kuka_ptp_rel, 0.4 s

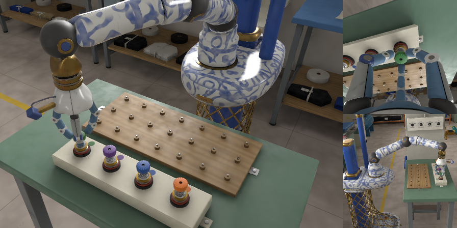R joints -11 62 -52 50 45 83 107, 667 -100 975, 0 -1 -100, -70 -71 1, 33, tips 0 -23 146, 23 9 146, -19 16 146. Torso joints 543. Base. Camera 1065 374 1498, -69 -38 -62, -50 87 2

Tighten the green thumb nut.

GRIP(36.4)
SET_thumb({thumb_x 0.0, thumb_y -1.9, thumb_z 0.0})
SET_index({index_x 0.1, index_y 3.1, index_z 0.7})
SET_middle({middle_x -3.1, middle_y -2.8, middle_z 0.0})
